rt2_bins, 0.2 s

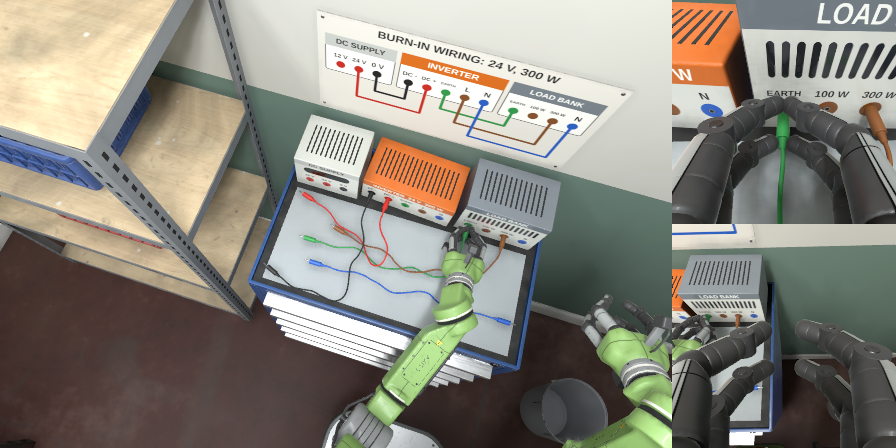R 508 -191 318, 76 0 -65, 0 -100 0, 18, tips 18 -17 146, 18 17 147, -18 17 146, -18 -17 147. L 681 38 56, 91 -2 -42, -3 -100 -1, 0, tips 18 5 148, 18 -7 149, -18 -12 147, -18 10 146. Base. Camera 212 238 1141, 35 10 -93, 30 -95 1

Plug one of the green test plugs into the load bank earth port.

0 128 128 128 128 128 128 219 128 128 128 128 128 128 128 128 128 128 128 128 133 127 128 149 128 126 255 128 128 127 128 129 126 128 133 126 128 124 127 128 128 128
